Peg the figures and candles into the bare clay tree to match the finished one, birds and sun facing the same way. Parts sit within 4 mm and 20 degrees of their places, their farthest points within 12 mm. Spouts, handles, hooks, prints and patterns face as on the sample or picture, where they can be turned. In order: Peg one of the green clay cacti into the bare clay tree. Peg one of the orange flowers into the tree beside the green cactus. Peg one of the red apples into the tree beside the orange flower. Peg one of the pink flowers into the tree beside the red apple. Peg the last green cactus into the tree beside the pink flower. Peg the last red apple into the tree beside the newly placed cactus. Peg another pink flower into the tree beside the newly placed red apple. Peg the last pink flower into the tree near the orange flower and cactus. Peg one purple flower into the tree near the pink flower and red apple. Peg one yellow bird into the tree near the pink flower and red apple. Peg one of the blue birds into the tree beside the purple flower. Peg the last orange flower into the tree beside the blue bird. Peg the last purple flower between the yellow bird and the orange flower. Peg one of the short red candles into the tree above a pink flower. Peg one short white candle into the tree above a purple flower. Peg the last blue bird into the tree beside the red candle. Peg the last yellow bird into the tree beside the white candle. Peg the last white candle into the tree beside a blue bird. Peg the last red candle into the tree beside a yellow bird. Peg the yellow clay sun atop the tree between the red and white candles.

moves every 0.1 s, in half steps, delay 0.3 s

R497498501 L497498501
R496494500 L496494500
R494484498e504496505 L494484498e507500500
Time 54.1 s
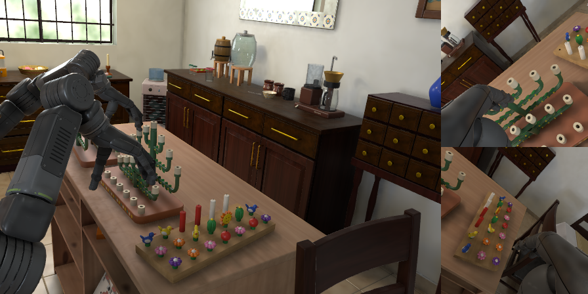C519 R455589441500600500585500552096t515488623i521606624m504606625r487607622l472604602e426593370 L432592540500600500415500448096t515512623i521394624m504394625r487393622l472396602e349578564

R492472497501500498500e507488507 L494472498501500498500e510496499
R493462500e504476505 L494462498e509486496
R493456500e500466504 L494456498e505476492
R496448500e498458506 L494448498e505470489
R496442500e497452508 L494442501e505464484
R497438501501500498500e496448507 L497438501e504460483
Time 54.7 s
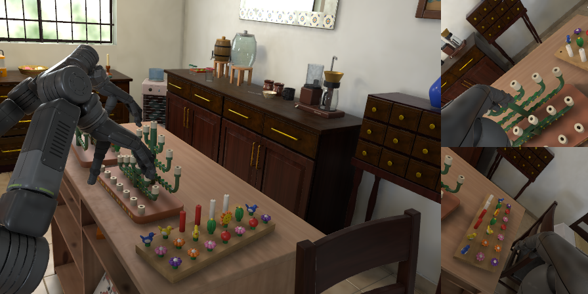C519 R454585440500600501585499552096t515488623i521606624m504606625r487607622l472604602e427591371 L432588540500600500415500448096t515512623i521394624m504394625r487393622l472396602e350577563

R496442502e494448506 L497442501501500498500e501458484
R497448501e493450503 L497450501e498460485
R497456501e494456501 L499456502e499464487
R499456502e493456500 L499456502e499462487
R499452502e493452500 L497452501e499460487
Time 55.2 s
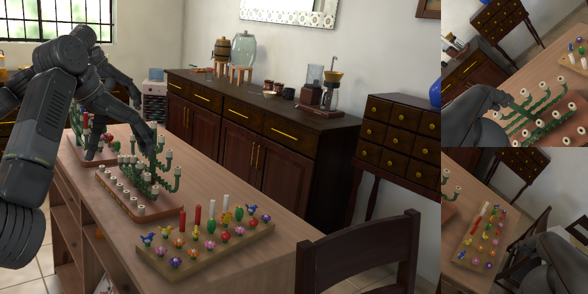C519 R453571440501600501585499552096t515488623i521606624m504606625r487607622l472604602e426578372 L431573539501600500415501448096t515512623i521394624m504394625r487393622l472396602e351567559

R497448501e492450502 L497450501e497458486
R496452502e493454503 L496454502e499462487
R498456503e495458504 L498458503e500464488
R498458503e496458502 L498458503e500464488
R497454501e494456501 L499456502e501462487
